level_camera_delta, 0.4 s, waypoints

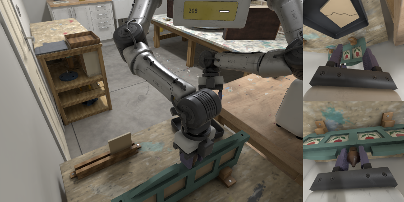R 100 438 339, 0 100 0, 82 0 57, 30. L 235 471 640, 0 82 -57, 94 -20 -29, 56. Base. Camera 1443, -1 58 81, 100 2 0

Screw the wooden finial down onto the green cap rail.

R500500500500610500470 L500500500
